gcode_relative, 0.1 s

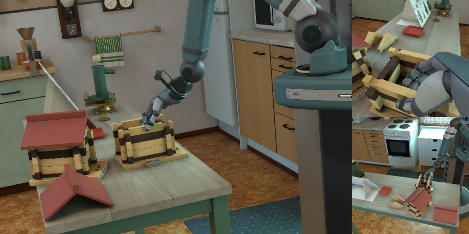R 190 -534 119, 56 -26 -78, -57 -81 -14, 26, tips 15 26 125, 24 67 125, 6 68 125. Base. Camera 1420 547 550, -76 -60 -24, -59 80 -11

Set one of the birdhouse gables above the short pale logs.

G91 G1 X-0.1 Y0.0 Z3.5 A0.0 B0.0 C0.0 S26.1
